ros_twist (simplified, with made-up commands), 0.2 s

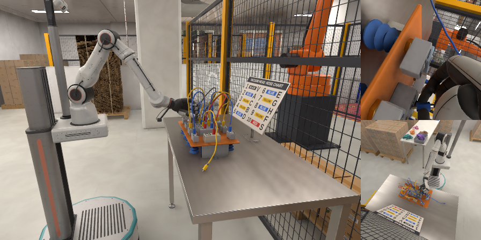R 728 -228 1008, 70 -59 -40, 62 78 -6, 0, tips 18 53 152, 26 79 157, 9 64 89, -15 61 80, -32 59 72. Base. Camera 205 -1385 1368, 31 91 -28, 95 -32 -1

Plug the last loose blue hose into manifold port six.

twist: {linear: {x: 0.005, y: 0.003, z: 0.011}, angular: {x: 0.00, y: 0.00, z: 0.00}}
gripper: {position: 0.000}
thumb: {thumb_x: 0.000, thumb_y: 0.000, thumb_z: 0.000}
index: {index_x: 0.000, index_y: 0.000, index_z: 0.000}
middle: {middle_x: 0.000, middle_y: 0.000, middle_z: 0.000}
ring: {ring_x: 0.000, ring_y: 0.000, ring_z: 0.000}
little: {little_x: 0.000, little_y: 0.000, little_z: 0.000}
cmd_vel: {linear: {x: 0.000, y: 0.000}, angular: {z: 0.00}}
